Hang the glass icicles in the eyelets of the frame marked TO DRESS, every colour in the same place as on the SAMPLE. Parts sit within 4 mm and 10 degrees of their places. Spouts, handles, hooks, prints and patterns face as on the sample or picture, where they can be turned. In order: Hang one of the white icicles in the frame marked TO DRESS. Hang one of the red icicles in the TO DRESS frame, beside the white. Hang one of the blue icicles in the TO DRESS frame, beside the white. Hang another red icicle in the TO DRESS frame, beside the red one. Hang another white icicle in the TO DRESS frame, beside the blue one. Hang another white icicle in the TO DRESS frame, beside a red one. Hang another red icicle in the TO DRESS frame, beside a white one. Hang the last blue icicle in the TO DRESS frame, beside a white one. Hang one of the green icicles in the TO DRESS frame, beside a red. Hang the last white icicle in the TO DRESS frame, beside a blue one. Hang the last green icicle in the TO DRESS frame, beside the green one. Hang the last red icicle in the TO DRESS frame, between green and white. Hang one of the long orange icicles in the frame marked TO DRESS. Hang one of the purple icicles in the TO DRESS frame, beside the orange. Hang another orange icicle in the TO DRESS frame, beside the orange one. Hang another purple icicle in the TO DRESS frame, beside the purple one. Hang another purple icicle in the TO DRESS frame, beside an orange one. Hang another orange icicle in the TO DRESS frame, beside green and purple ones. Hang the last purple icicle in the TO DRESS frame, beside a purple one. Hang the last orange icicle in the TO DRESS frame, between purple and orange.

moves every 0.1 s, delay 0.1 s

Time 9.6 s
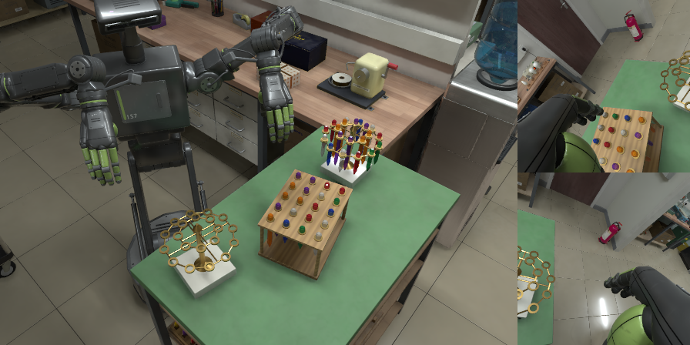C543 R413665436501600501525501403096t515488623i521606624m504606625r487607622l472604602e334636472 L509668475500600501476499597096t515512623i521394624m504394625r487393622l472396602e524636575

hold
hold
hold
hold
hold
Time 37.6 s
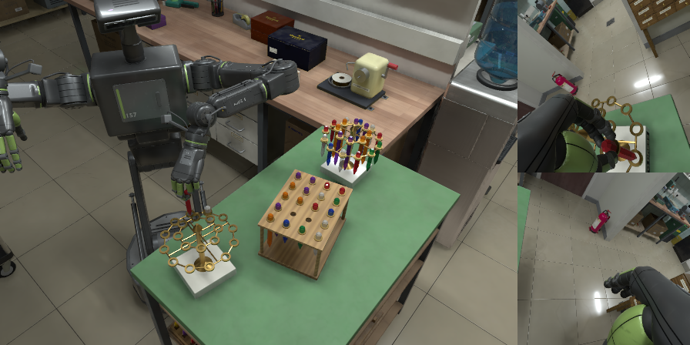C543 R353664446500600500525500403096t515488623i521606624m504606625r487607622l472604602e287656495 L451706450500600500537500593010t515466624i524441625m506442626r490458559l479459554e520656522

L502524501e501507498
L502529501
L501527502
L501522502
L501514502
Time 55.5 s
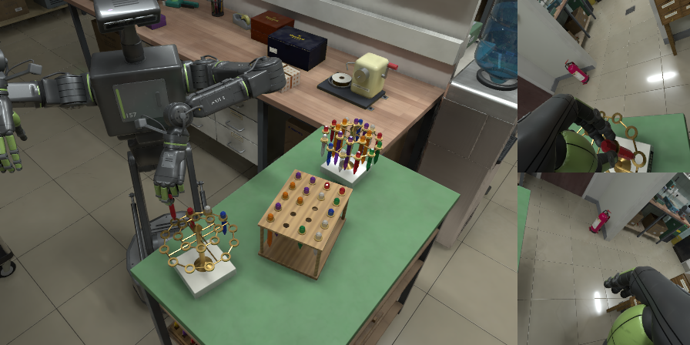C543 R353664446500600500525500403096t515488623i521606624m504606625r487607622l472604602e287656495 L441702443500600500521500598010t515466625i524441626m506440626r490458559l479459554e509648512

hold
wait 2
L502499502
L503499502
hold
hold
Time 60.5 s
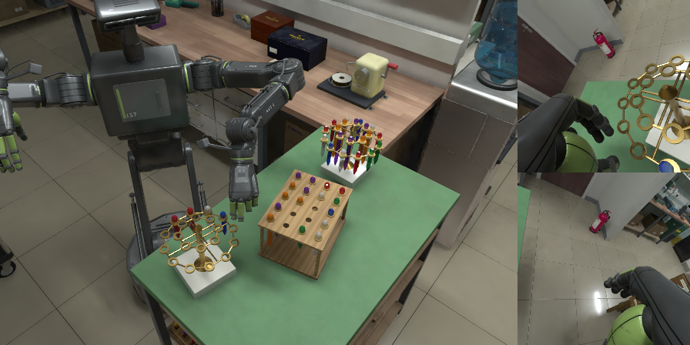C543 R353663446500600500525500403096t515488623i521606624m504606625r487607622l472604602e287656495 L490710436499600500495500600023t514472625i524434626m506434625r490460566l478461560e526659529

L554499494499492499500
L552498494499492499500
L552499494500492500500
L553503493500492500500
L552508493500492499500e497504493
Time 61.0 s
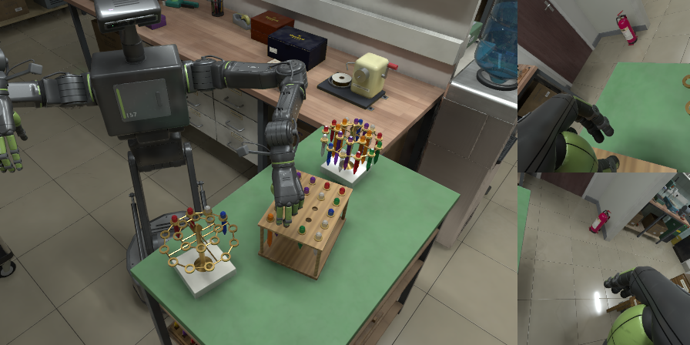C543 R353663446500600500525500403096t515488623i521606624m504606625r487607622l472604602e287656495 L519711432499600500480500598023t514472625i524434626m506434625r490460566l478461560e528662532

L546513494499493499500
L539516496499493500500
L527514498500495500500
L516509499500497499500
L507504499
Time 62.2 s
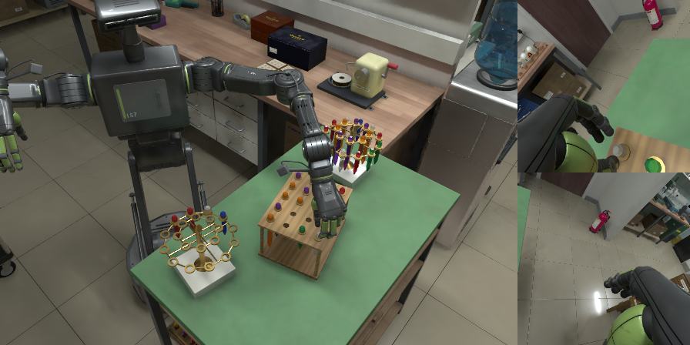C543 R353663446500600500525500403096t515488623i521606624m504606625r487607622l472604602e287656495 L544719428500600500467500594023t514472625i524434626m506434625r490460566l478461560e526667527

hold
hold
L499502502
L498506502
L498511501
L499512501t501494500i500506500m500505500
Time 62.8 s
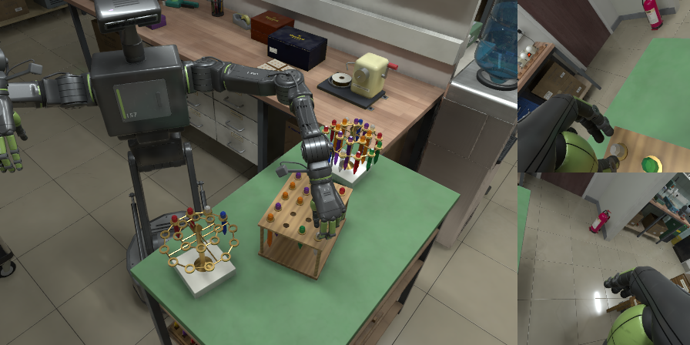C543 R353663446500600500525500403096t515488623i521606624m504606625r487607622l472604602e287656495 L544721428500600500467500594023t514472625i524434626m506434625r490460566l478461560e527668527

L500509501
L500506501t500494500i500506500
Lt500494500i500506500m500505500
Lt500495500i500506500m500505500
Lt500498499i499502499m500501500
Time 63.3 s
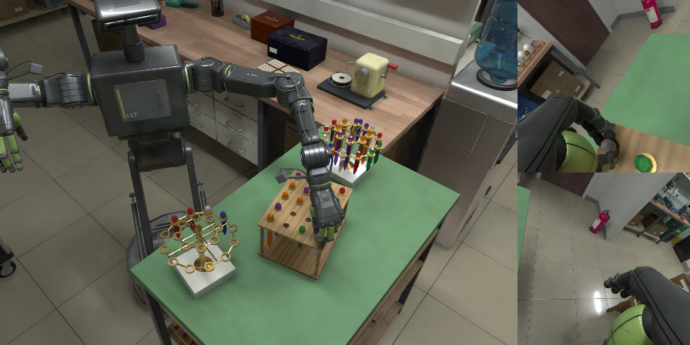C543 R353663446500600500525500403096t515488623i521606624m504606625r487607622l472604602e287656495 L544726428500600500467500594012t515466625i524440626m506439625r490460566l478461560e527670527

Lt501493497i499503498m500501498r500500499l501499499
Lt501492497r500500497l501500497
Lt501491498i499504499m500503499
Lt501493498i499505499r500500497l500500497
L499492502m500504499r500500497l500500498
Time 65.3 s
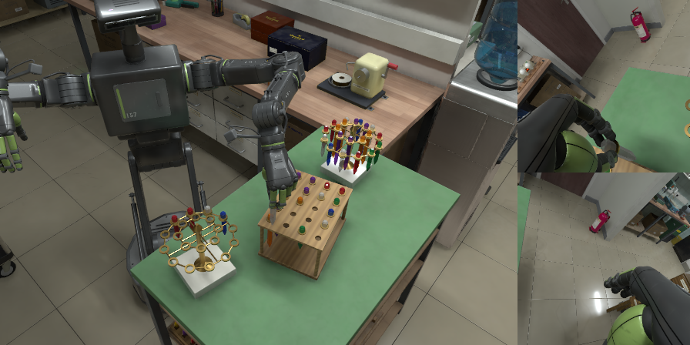C543 R353664446500600500525500403096t515488623i521606624m504606625r487607622l472604602e287656495 L509696433500600500471500596010t515466624i524441626m506440625r490458559l478460554e524653530

L454502506500502500500e492493490
L461506506500502500500e493496490
L471510505e494499491
L480512503
L489510502500501501500
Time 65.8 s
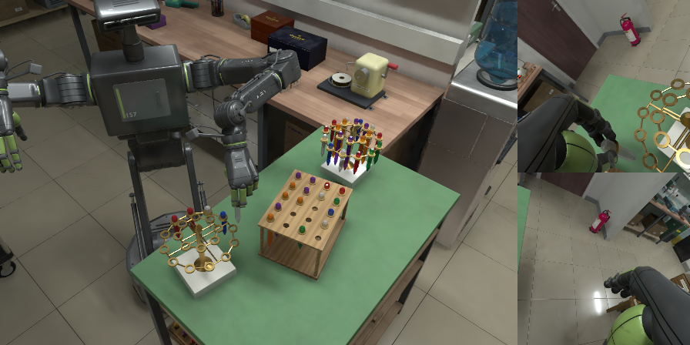C543 R353664446500600500525500403096t515488623i521606624m504606625r487607622l472604602e287656495 L486698436500600500474501597010t515466624i524441626m506440625r490458559l478460554e521650526

L496506502
L500502502
hold
hold
L500499501
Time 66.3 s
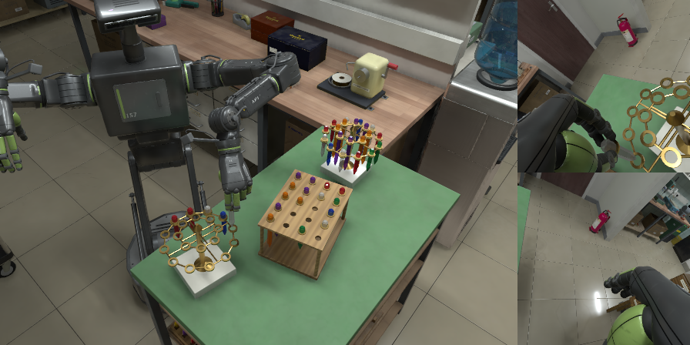C543 R353663446500600500525500403096t515488623i521606624m504606625r487607622l472604602e287656495 L483702436500600500475500597010t515466624i524441626m506440625r490458559l478460554e521651525

hold
hold
L501499501
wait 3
L501501502
L502503503
L502504502
L501505502
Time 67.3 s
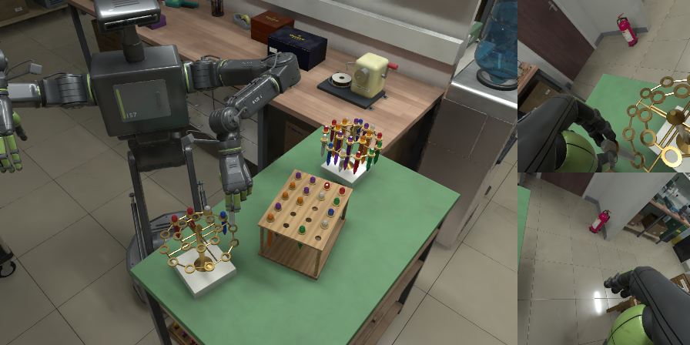C543 R353664446500600500525500403096t515488623i521606624m504606625r487607622l472604602e287656495 L483703436500600500475500597010t515466624i524441626m506440625r490458559l478460554e521652525

L500507502
L500508501
L500512501
L500518502
L501525503
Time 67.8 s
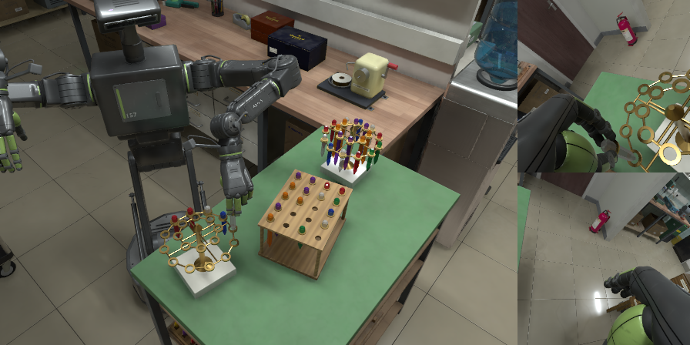C543 R353664446500600500525500403096t515488623i521606624m504606625r487607622l472604602e287656495 L483708436500600500475500597010t515466624i524441626m506440625r490458559l478460554e522654525

L501528503e501508497
L500527503
L500521502
L500515502
L500508502t500495499i499504499m500503499
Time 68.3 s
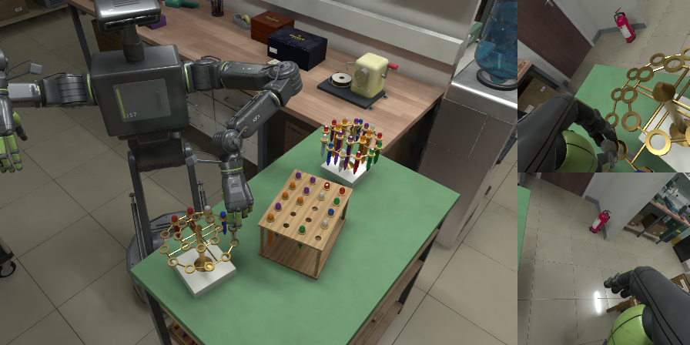C543 R353664446500600500525500403096t515488623i521606624m504606625r487607622l472604602e287656495 L483722437500600500475500597010t515466624i524441626m506440625r490458559l478460554e522659523

L500503502t500498500i500501500m500501500
Lt500501500i500499500m500499500
Lt500503500i500497500m500496500
Lt500505500i500495500m500495500
Lt500506500i500493500m500494500r500501503l500500502
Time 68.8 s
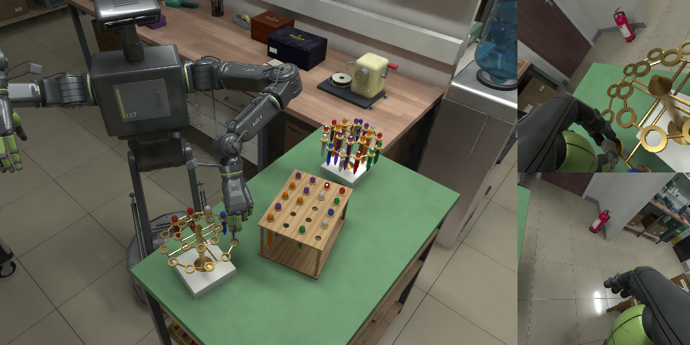C543 R353664446500600500525500403096t515488623i521606624m504606625r487607622l472604602e287656495 L483724437499600500475500597013t515467625i524440626m506439625r490458559l478460554e523660523

Lt500504500m500498500r500502503l501502503
Lt500501500i499498500r500502504
Lr500501503l501501503
Li500501499
Lr500500502
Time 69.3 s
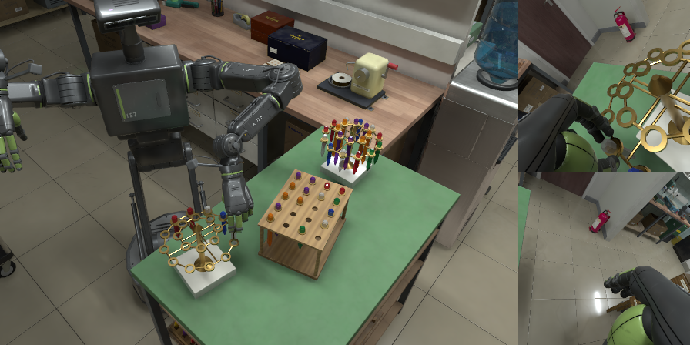C543 R353664446500600500525500403096t515488623i521606624m504606625r487607622l472604602e287656495 L483724437500600500475500597022t515472625i523434626m506435625r490460564l479462558e523660523

Lr500500502l500499501
hold
Lt500501499m500499500r500499501
L500492501r500499501l500500501
L501485501t500501500
L504479502
L509477502500499500500
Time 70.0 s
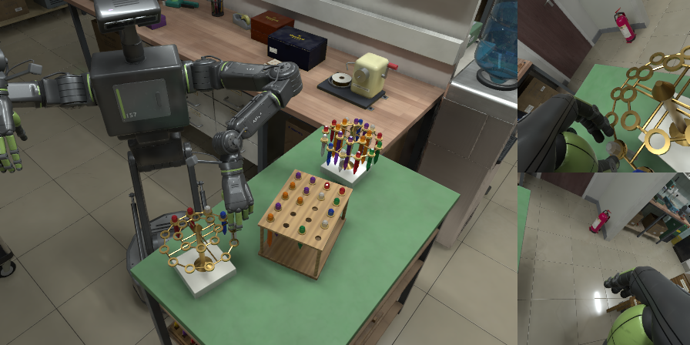C543 R353664446500600500525500403096t515488623i521606624m504606625r487607622l472604602e287656495 L484720437500600500475500597023t515473624i524434625m506434625r490460566l479461560e523659524

L520483502500498500500
L531492502500497500500e506498512
L542497503500497500500
L549498503500496500500
L553500504500495500500
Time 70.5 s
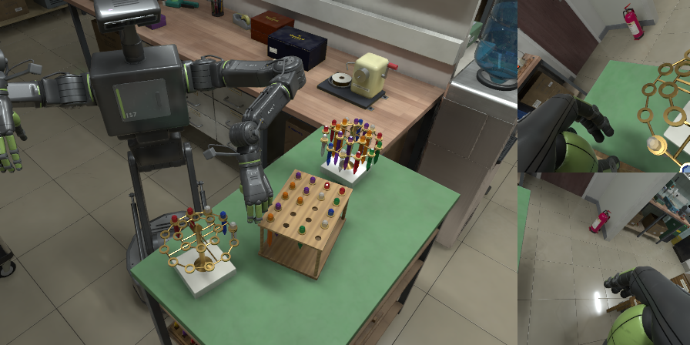C543 R353664446500600500525500403096t515488623i521606624m504606625r487607622l472604602e287656495 L499714438500600500471500596024t515473625i524434625m506434625r490460566l479461560e526658530

L553499504500496500500
L552499503500496500500e506505512
L552499503500495500500e504503509
L552501503499495499500e503504506
L552504503500496499500
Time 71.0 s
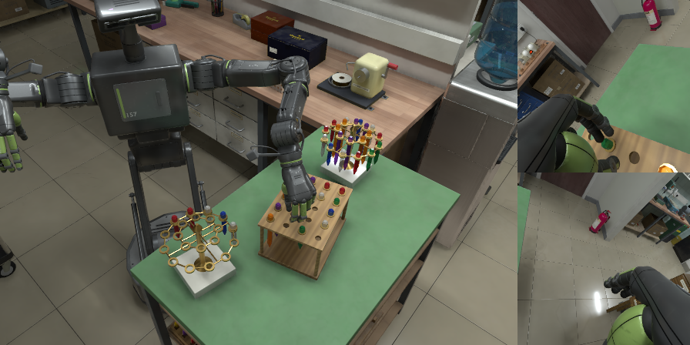C543 R353663446500600500525500403096t515488623i521606624m504606625r487607622l472604602e287656495 L528715439499600500463500593024t515473625i524434625m506434625r490460566l479461560e530661537

L546506503500496500500
L539508503
L527507502499498499500
L516504501499498499500
L506501501
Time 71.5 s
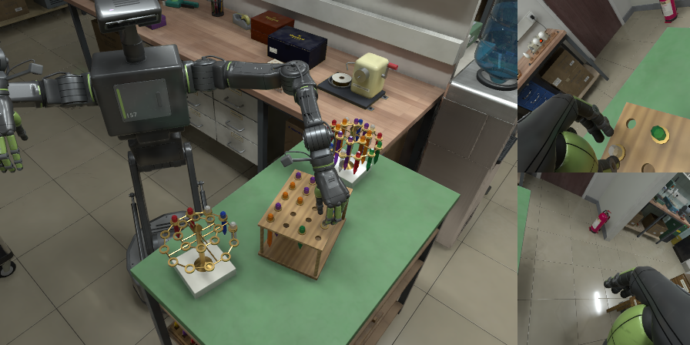C543 R353663446500600500525500403096t515488623i521606624m504606625r487607622l472604602e287656495 L549719439500600500458500591024t515473625i524434625m506434625r490460566l479461560e531665538

L501499501
hold
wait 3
L498498501
hold
hold
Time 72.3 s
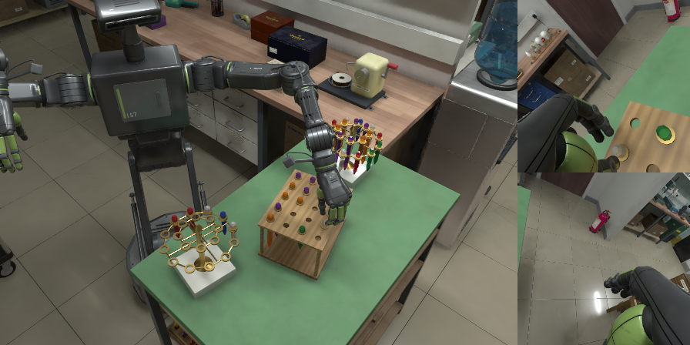C543 R353663446500600500525500403096t515488623i521606624m504606625r487607622l472604602e287656495 L550719439500600500457500590024t515473625i524434625m506434625r490460566l479461560e531666538

hold
L499503501
L499507501
L499511501
L499512501t500494500i500504500m500505500
L499510501
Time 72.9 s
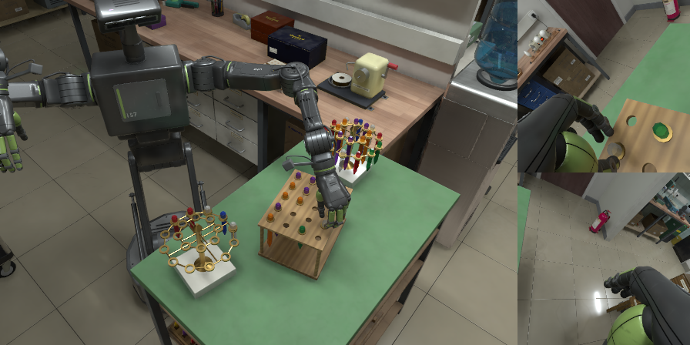C543 R353663446500600500525500403096t515488623i521606624m504606625r487607622l472604602e287656495 L549723439500600500457500590023t515473625i524434625m506434625r490460566l479461560e531667538

L499506501500500500500t500494500i500504500m500505500
Lt500494500i500504500m500505500
L499500501t500495500i500504500m500505500
Lt500500499i500505500m500503500
Lt500496499i499501500m500502499
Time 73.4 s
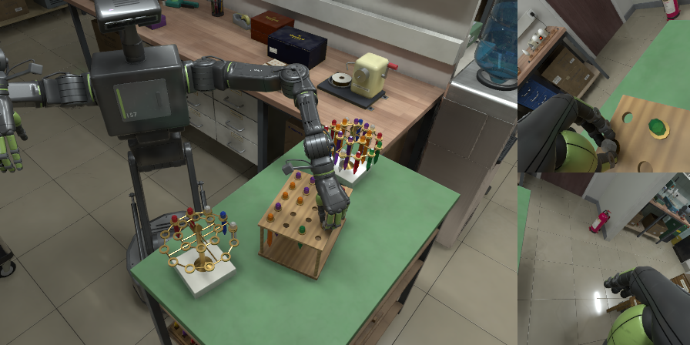C543 R353663446500600500525500403096t515488623i521606624m504606625r487607622l472604602e287656495 L549726439500600500457500590011t515466625i524440626m506440626r490460566l479461560e531668538

Lt501491497i499502499m500503498r500500498l500500498
Li499500499r500500497l501500497
L500498501i499502499
L499491501r500500497l501500497
L499482501t500493498i499504499r500500497
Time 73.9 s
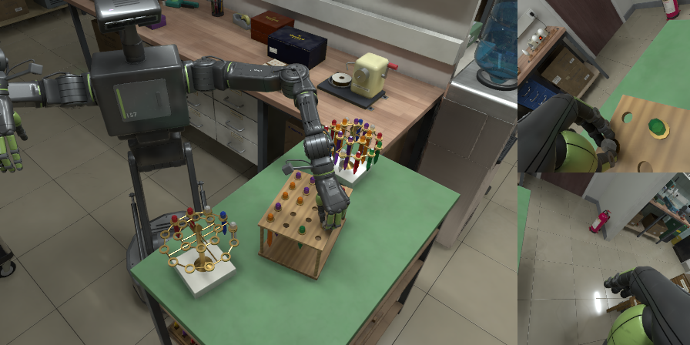C543 R353663446500600500525500403096t515488623i521606624m504606625r487607622l472604602e287656495 L549725439500600500457500590010t515465624i524440625m506440625r490460563l479461557e531668538

L499467501e498487500
L499454502i500504499m500504499r500499498l500499498e497482499
L496447501e495480499
L492446501500501500500
L483448500m500504498r499499499l500499499
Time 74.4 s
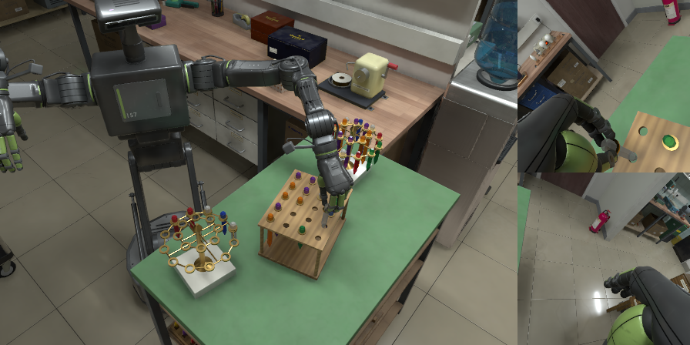C543 R353664446500600500525500403096t515488623i521606624m504606625r487607622l472604602e287656495 L549705439500600500457500590010t515465624i524440625m506440626r491459560l479460554e530661538

L474453499500502500500
L464465498500503500500
L456476497501504500500
L451487497501504500500e493486494
L447494496500504500500
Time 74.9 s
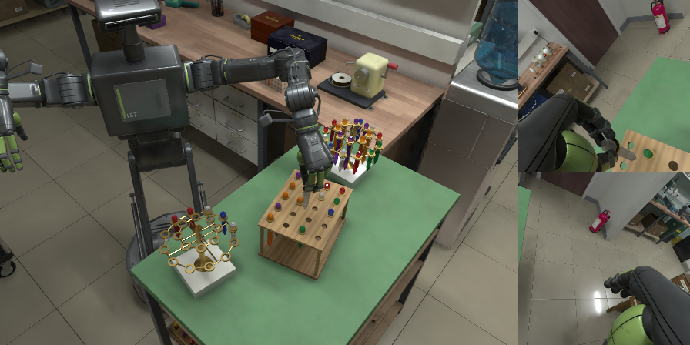C543 R353663446500600500525500403096t515488623i521606624m504606625r487607622l472604602e287656495 L531686438500600500462500592010t515465624i524440625m506440626r490458559l479459553e527653536

L446498497500505500500
L446499497500505500500
L446499497500504500500e490491487
L446499497500504501500e488489485
L446499497500505501500e486489483
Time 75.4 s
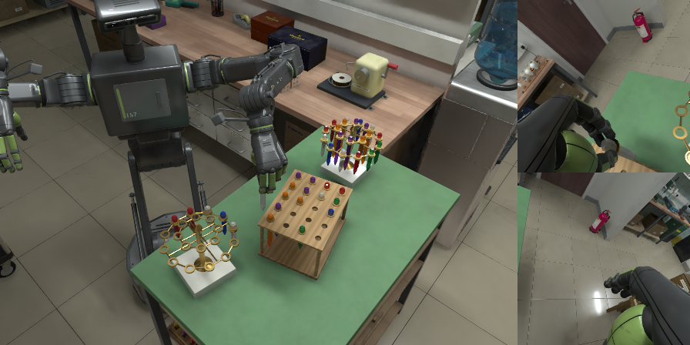C543 R353664446500600500525500403096t515488623i521606624m504606625r487607622l472604602e287656495 L502685436501600500470500595010t515465624i524440625m506440626r490458559l479459553e523648532

L446498496500505500500
L446499496500505500500
L447499497500505500500
L447499497500504500500e478489480
L447499497500504501500e474488478
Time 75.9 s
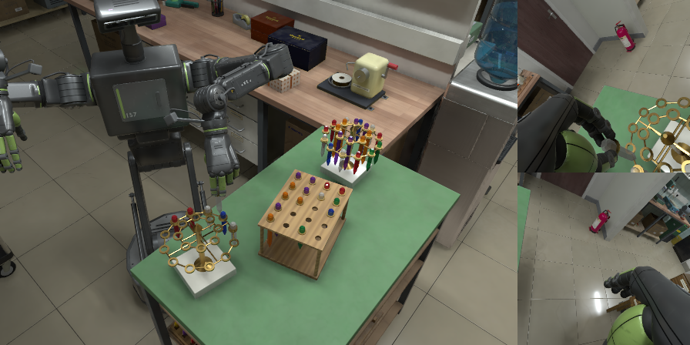C543 R353664446500600500525500403096t515488623i521606624m504606625r487607622l472604602e287656495 L472685434501600500478500598010t515465624i524440625m506440626r490458559l479459553e514643522

L447499497500504501500
L448502497500505500500
L453510497500504500500
L460520498499503500500t499494499e478502481
L470529499499503501500e483506484
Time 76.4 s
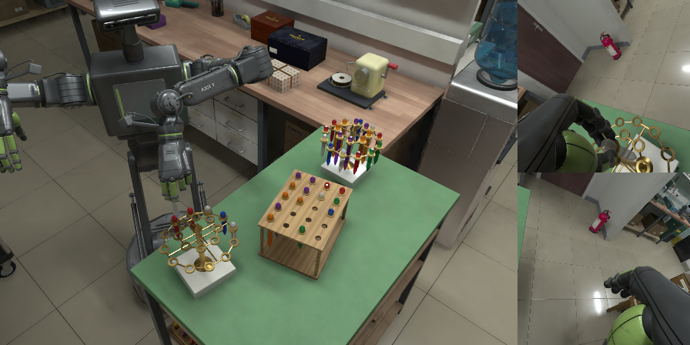C543 R352664446500600500525500403096t515488623i521606624m504606625r487607622l472604602e287656495 L444689432500600501486500599010t515465624i524440625m507440625r490458559l479459553e500639510

L479532500
L489526500500501500500
L496516501
L500506502
hold
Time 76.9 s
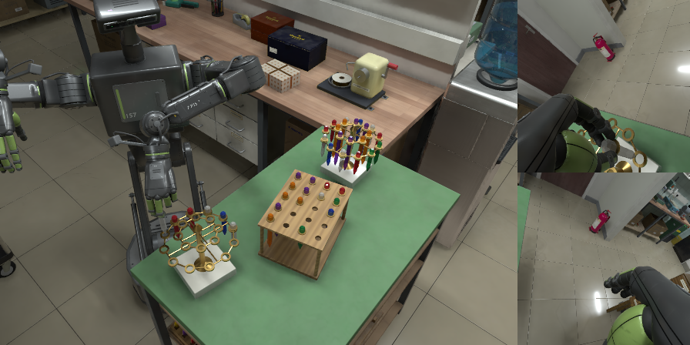C543 R353664446500600500525500403096t515488623i521606624m504606625r487607622l472604602e288656494 L436702431500600500488500599010t514466625i524440625m507440625r490458559l479459553e494643504

L501498501
hold
hold
L501500502
Lt501493498
L501501502
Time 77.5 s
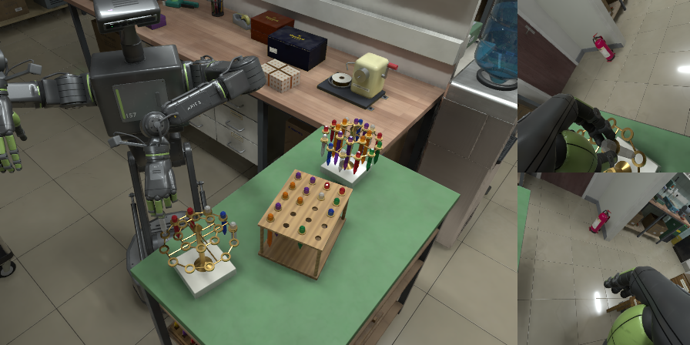C543 R353664446500600500525500403096t515488623i521606624m504606625r487607622l472604602e288656494 L436703431500600500488500599010t514466625i524440625m507440625r490458559l479459553e494643503

L500501503
L500502503
L500503502
L500506502
L501510502
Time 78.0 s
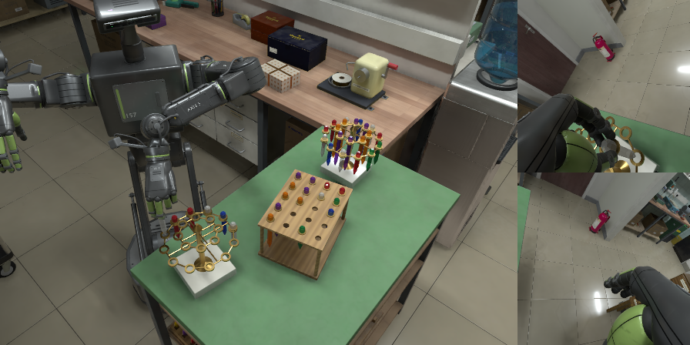C543 R353664446500600500525500403096t515488623i521606624m504606625r487607622l472604602e288656494 L436704432500600500488500599010t515466625i524440625m507440625r490458559l479459553e495644503

L501514502
L501518501
L501524501e499509494
L501528501e498511493
L501526501e499512494
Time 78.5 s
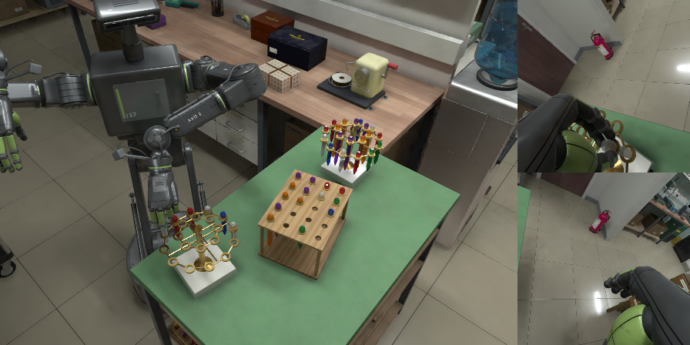C543 R353663446500600500525500403096t515488623i521606624m504606625r487607622l472604602e287656494 L436715432500600500488500599010t515466625i524440625m507440625r490458559l479459553e495648501

L501522501
L501514501
L500509501t500495498i499502499m500503499
Lt500498500i500501500m500501500
L501500501t500501500i500499500m500499500
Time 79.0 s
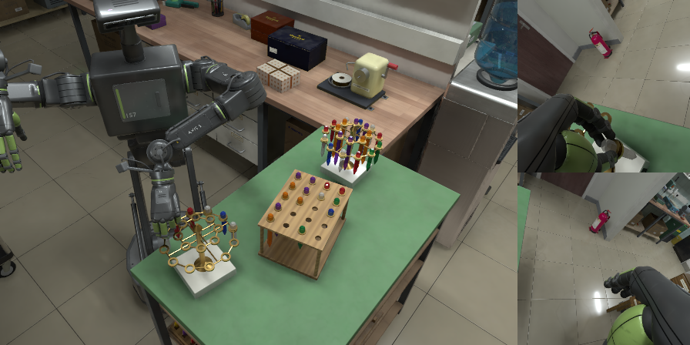C543 R353664446500600500525500403096t515488623i521606624m504606625r487607622l472604602e287656495 L436724432500600500489500599010t515466625i524440625m507440625r490458559l479459553e494653499

Lt500503500i500497500m500496500
Lt500505500i500494500m500494500
Lt500507499i500493500m500494500r500500502l500500502
L501499502t500504500i500497500m500497500r500500503
Lr500499504l501503503
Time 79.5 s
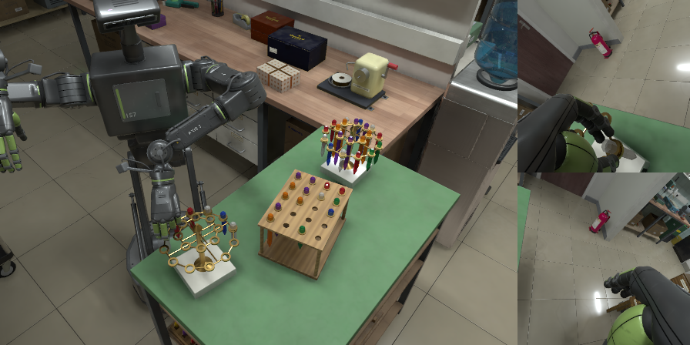C543 R353664446500600500525500403096t515488623i521606624m504606625r487607622l472604602e287656495 L436724431500600500488500599023t515472625i524434625m507434626r490458560l478459554e494653499

Lt500499500r500500502l501502503
Lr500500502l501501503
Ll500500502
Lr500500502l500500502
Lr500501501
Lr500501501
Lr500501501
L501499502
L502499502
hold
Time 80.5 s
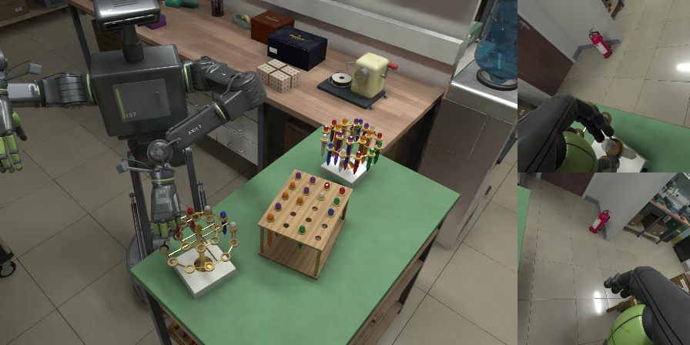C543 R353664446500600500525500403096t515488623i521606624m504606625r487607622l472604602e287656495 L436724432500600500488500599023t515472625i524434625m507434626r490459566l479461559e495653499

hold
hold
L501492501
L502483502
L507473504
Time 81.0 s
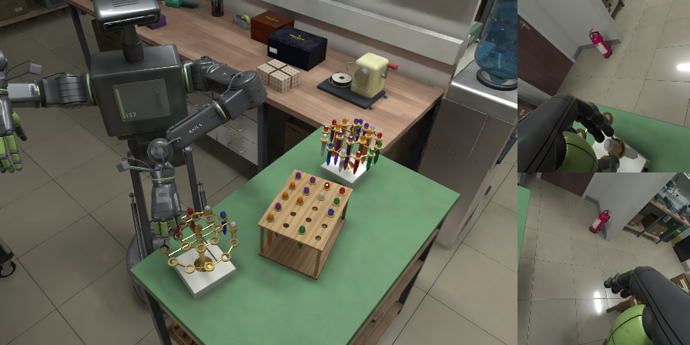C543 R353664446500600500525500403096t515488623i521606624m504606625r487607622l472604602e287656495 L436722432500600500488500599023t515472625i524434625m507434626r490459566l479461559e495653499

L513468507500499500500e509483513
L525473511500498500500e517485519
L535482516500497500500
L544492519500497500500
L549497520500497500500
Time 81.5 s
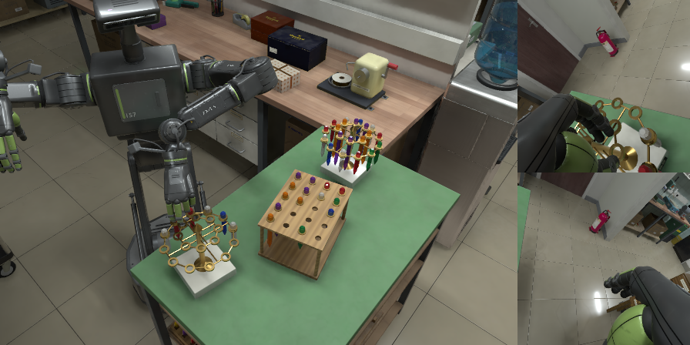C543 R352664446501600500525500403096t515488623i521606624m504606625r487607622l472604602e287656495 L448710437500600500485500599023t515472625i524434625m507434626r490459566l479461559e503646508

L551500521500496500500e533506533
L551500521500496500500e530504536
L550499521500496500500
L549499521501496500500
L550499521501496500500
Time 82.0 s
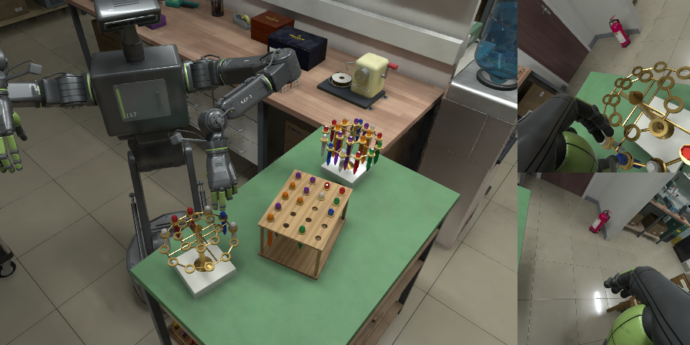C543 R353664446500600500525500403096t515488623i521606624m504606625r487607622l472604602e287656495 L476710447500600499478500598023t515472625i524434625m507434626r490459566l479461559e521649526

L550500521500496500500e521513539
L551500521500496500500e517512539
L550499521500497500500
L549499521500497500500
L549499520500496500500
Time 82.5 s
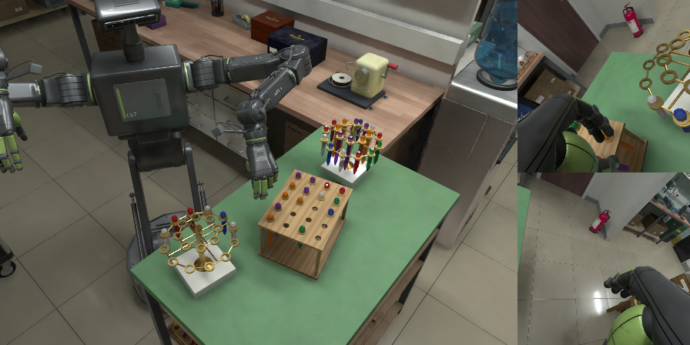C543 R353664446500600500525500403096t515488623i521606624m504606625r487607622l472604602e287656495 L503710457500600500472500596023t515472625i524434625m507434626r490459566l479461559e532657548

L549499520500496500500
L549499520500496500500
L549499520500496500500
L549500521500496499500
L549504521500496499500
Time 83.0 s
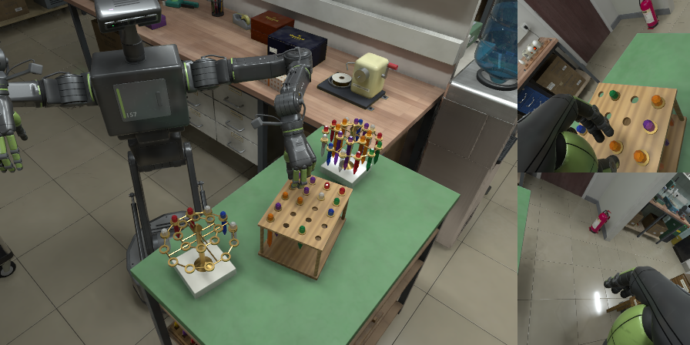C543 R353663446500600500525500403096t515488623i521606624m504606625r487607622l472604602e287656494 L531710468499600500464500593023t515472625i524434625m507434626r490459566l479461559e536668565

L547508520500497500500
L543514517500497500500
L537518515500497500500
L525516511500498499500
L515510507500499499500
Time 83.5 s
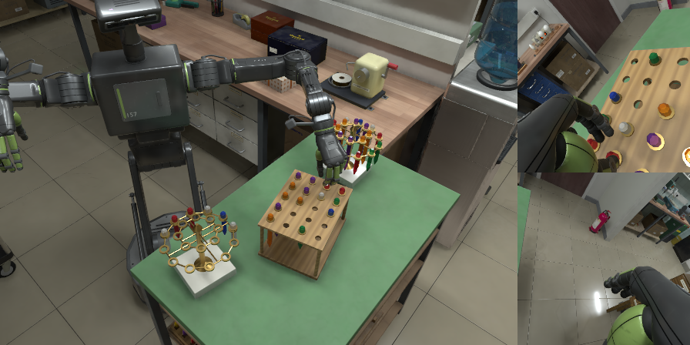C543 R353663446500600500525500403096t515488623i521606624m504606625r487607622l472604602e287656494 L554717477499600500459500591023t515472625i524434625m507434626r490459566l479461559e536674574

hold
L501500501500499500500
L499498501
hold
L498499501
L498503501
